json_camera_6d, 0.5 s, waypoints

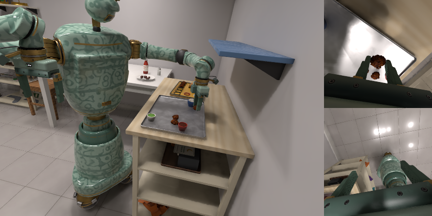R -394 -40 553, -9 89 44, -98 -15 11, 110. L 183 -9 867, -8 89 44, 15 45 -88, 37. Base. Camera 460, 8 -89 -44
{"right": {"position": [-0.394, -0.040, 0.553], "rotation": [-0.160, 0.426, -0.890, -0.983, -0.147, 0.107], "gripper": 0.110}, "left": {"position": [0.183, -0.009, 0.867], "rotation": [0.986, 0.003, 0.166, 0.147, 0.447, -0.882], "gripper": 0.037}, "base": [0.000, 0.000, 0.000]}

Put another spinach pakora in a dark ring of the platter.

{"right": {"position": [-0.394, -0.040, 0.553], "rotation": [-0.160, 0.425, -0.891, -0.983, -0.147, 0.107], "gripper": 0.110}, "left": {"position": [0.174, -0.081, 1.029], "rotation": [0.731, -0.249, 0.635, 0.677, 0.381, -0.630], "gripper": 0.036}, "base": [0.000, 0.000, 0.000]}
